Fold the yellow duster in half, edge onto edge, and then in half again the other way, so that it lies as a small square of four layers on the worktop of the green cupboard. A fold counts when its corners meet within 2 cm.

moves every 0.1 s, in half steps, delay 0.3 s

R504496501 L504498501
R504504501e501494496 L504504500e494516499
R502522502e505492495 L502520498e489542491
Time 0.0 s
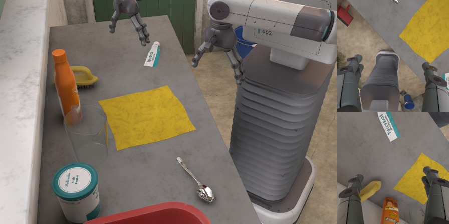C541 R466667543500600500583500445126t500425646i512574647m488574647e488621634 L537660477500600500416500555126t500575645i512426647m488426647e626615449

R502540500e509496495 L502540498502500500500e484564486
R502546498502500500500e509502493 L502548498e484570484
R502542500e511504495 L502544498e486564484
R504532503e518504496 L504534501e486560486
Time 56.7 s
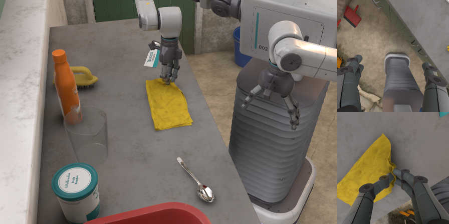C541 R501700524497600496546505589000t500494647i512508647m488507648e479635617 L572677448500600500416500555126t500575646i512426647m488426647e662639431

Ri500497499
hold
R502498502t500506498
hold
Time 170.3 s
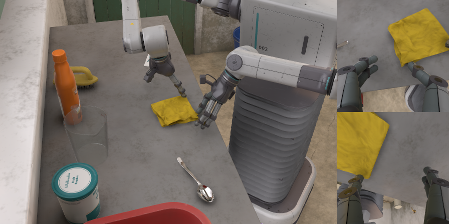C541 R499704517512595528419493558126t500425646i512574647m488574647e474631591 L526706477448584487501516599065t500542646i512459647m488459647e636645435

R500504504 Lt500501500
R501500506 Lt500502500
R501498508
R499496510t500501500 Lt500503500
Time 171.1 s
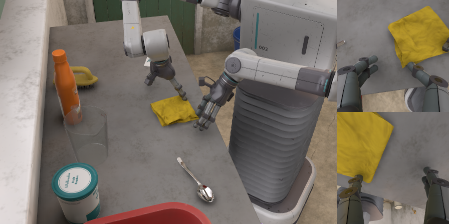C541 R499707518512595528419493559126t500424645i512574647m488574647e474633593 L526707477447584488502516599065t500541645i512459647m488459647e636646435

hold
Lt500504501
hold
L504498500
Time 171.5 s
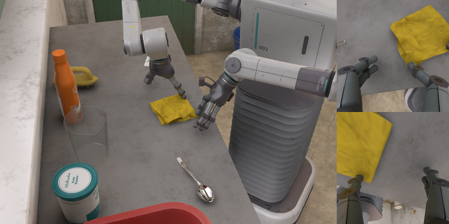C541 R498707519512595528419493558126t500425645i512574647m488574647e474633594 L526707477447584488501516599065t500541646i512459647m488459647e636646435

L510484499t500504500
L516468498
Rt500501501 L523460493t500500499
L529466492t500498500
L522480495
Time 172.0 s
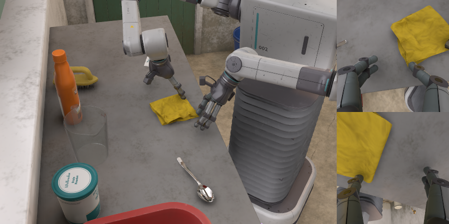C541 R498707519512595528419493558126t500425645i512574647m488574647e474633594 L527704477447584487501516599068t500545646i512459647m488459647e637644435

Lt500498500
L502498500
hold
Rt500499500
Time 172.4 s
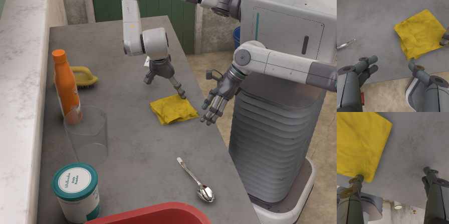C541 R498707519512595528419493558126t500426646i512574647m488574647e474633594 L531700476447584487501516599067t500543646i512459647m488459647e641642434

hold
L499500504
L490508513
R502498502 L484514518
L482518520
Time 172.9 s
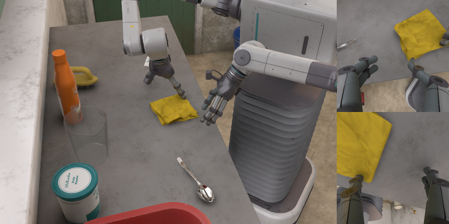C541 R498707519512595528419493558126t500425646i512574647m488574647e474633594 L531700476447584487501516599066t500542645i512459647m488459647e640642434

Rt500501499 L488518516
L494520513
L497518506
L498512502
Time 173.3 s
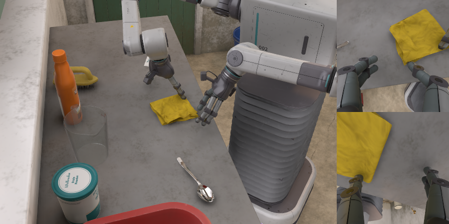C541 R498707519512595528419493558126t500424646i512574647m488574647e474633594 L527704479448584487501516599066t500542645i512459647m488459647e635644435

L500504500
L502502500
hold
Rt500500501
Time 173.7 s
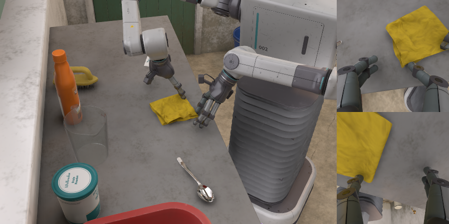C541 R498707519512595528419493558126t500425645i512574647m488574647e474633594 L526707480447584487502516599065t500542645i512459647m488459647e634646436

hold
R500492500 Lt500501501
R498482502
R492480503
R485486508
R483496508 Lt500501500
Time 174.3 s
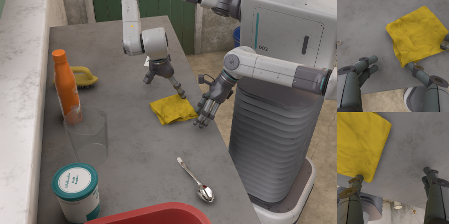C541 R498705519512595528419493558126t500425646i512574647m488574647e474632594 L526707480447584488502515599066t500542646i512459647m488459647e634646435

R487506508
R495510505
R499508504
R499502504
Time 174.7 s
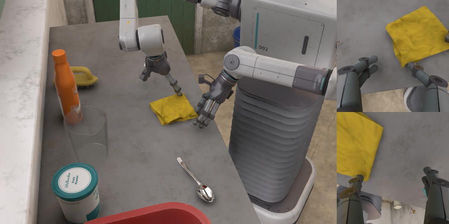C541 R494705520512595528419493559126t500425646i512574647m488574647e474633596 L526707480447584488502515599065t500542646i512459647m488459647e634646435

R499498506
R497498508
R497498510
R497496508
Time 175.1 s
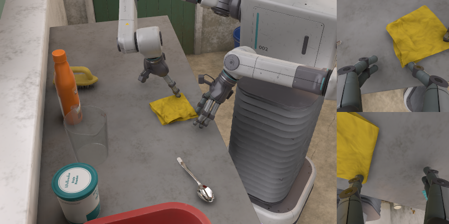C541 R493706521512595528419493558126t500425646i512574647m488574647e474634597 L526707480447584488502515599066t500542645i512459647m488459647e634646435

Lt500502500
hold
hold
R504500500 L504490501
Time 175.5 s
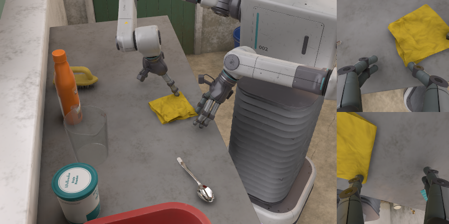C541 R492706523512595528419493558126t500425646i512574647m488574647e474634599 L526707480447584488502515599066t500542645i512459647m488459647e634646435

R504502500 L506480501
L498478496t500500501
R504500501 L489484491t500499500
L487496490
R502498502 L491508491
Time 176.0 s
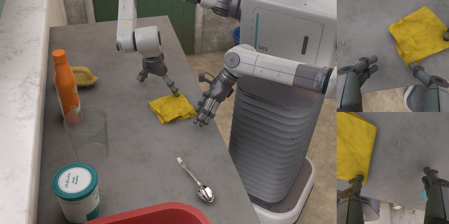C541 R492707523512595528419493558126t500425646i512574647m488574647e474634598 L526705480448584487501516599067t500544646i512459647m488459647e634645436

L496512497
L500510500
L500506504
L501502506
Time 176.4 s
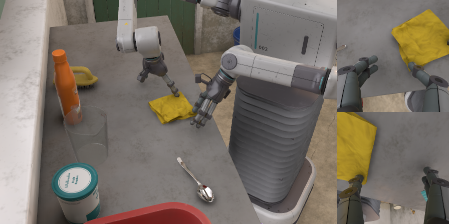C541 R492707523512595528419493559126t500425646i512574647m488574647e474635599 L523706478448584487501516599066t500542646i512459647m488459647e633646436

Rt500500499 L499498508
L499498510
L497498510
L499498510e489494505
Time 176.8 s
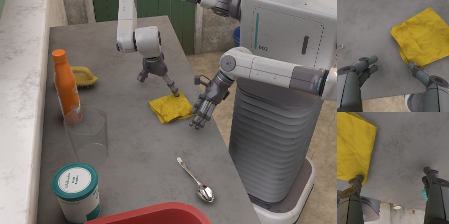C541 R492707523512595528419493558126t500425646i512574647m488574647e474635599 L522707479447584487501516599065t500542645i512459647m488459647e632646436

L501498506
Rt500500501
hold
hold
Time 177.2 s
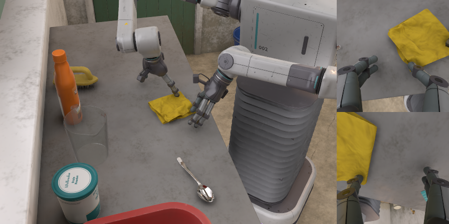C541 R492707523512595528419493558126t500425645i512574647m488574647e474635599 L522707481448584487501516599065t500542645i512459647m488459647e630645437

hold
R504486498 L502500500
R507474495
R516470482 Lt500501500
R523474471e499484462
R526486465e499486456
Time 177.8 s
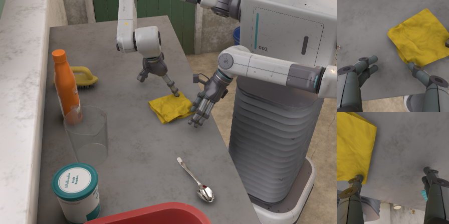C541 R492705522512595528419493559126t500425646i512574647m488574647e474634598 L522707481447584487501516599065t500542645i512459647m488459647e630645437

R526500465e498492454 Lt500502501
R519512477e498498468
R511516491
R502512504 L502500502
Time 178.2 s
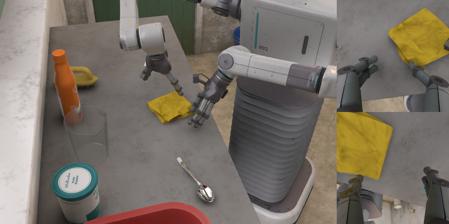C541 R497702516511595528419492558126t500425646i512574647m488574647e474631590 L522707481447584487501516599066t500542645i512459647m488459647e630645437

R497510510 Lt500501500
R496504517
R492500519
R491498523
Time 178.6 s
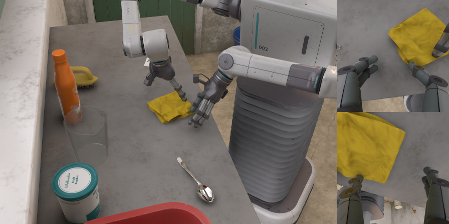C541 R498705514511595528419492558126t500425646i512574647m488574647e474631589 L522707481447584487501516599066t500542646i512459647m488459647e630645437

R489498526 Lt500502500
R489498528
R487496526
R489498524
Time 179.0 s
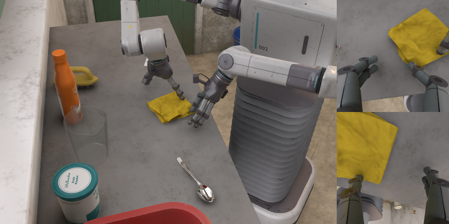C541 R496706519512595528419493558126t500425646i512574647m488574647e474633594 L522707481447584488501516599065t500542646i512459647m488459647e630645437

R492498519 Lt500502500
R498498512
hold
hold
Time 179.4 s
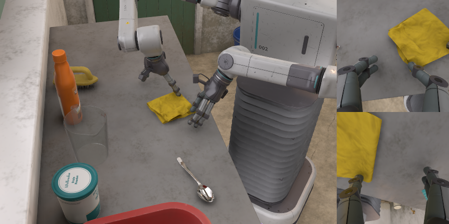C541 R493706524512595528419493558126t500425646i512574647m488574647e474635600 L522707481447584488501516599066t500542646i512459647m488459647e630645437

Lt500502500
hold
R502500502
R502502502 L504498501
L506490501
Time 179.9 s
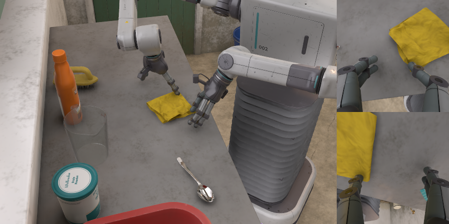C541 R493706525512595528419493559126t500425646i512574647m488574647e474636601 L522707481447584487501516599066t500542645i512459647m488459647e630645437

L508480499
Rt500501500 L520472496
L533470494t500499500
L537474491
